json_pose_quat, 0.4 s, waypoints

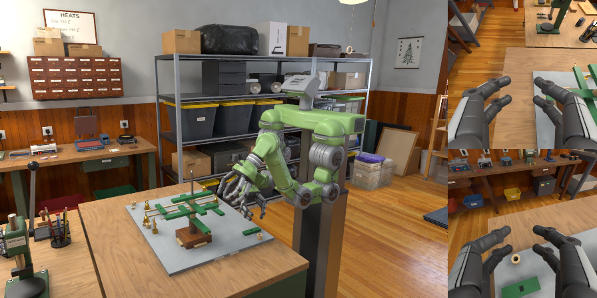R 395 119 137, 22 81 -54, 97 -26 0, 35, tips 19 -26 146, 18 25 147, -18 26 146, -18 -26 146. L 601 220 304, 71 1 -71, 1 -100 0, 38, tips 18 27 147, 18 -27 147, -18 -26 147, -18 27 146. Base. Camera 1112 1104 749, -48 -84 -25, -87 49 0
{"right": {"position": [0.395, 0.119, 0.137], "rotation": [0.292, -0.697, -0.535, -0.379], "gripper": 0.035, "thumb": [0.019, -0.026, 0.146], "index": [0.018, 0.025, 0.147], "middle": [-0.018, 0.026, 0.146], "ring": [-0.018, -0.026, 0.146]}, "left": {"position": [0.601, 0.220, 0.304], "rotation": [0.001, -0.923, -0.006, -0.384], "gripper": 0.038, "thumb": [0.018, 0.027, 0.147], "index": [0.018, -0.027, 0.147], "middle": [-0.018, -0.026, 0.147], "ring": [-0.018, 0.027, 0.146]}, "base": [0.000, 0.000, 0.000]}

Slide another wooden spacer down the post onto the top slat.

{"right": {"position": [0.376, 0.127, 0.077], "rotation": [0.294, -0.691, -0.543, -0.375], "gripper": 0.036, "middle": [-0.018, 0.026, 0.147]}, "left": {"position": [0.601, 0.219, 0.303], "rotation": [0.003, -0.923, -0.006, -0.385], "gripper": 0.037, "thumb": [0.018, 0.026, 0.147], "index": [0.018, -0.027, 0.146]}}
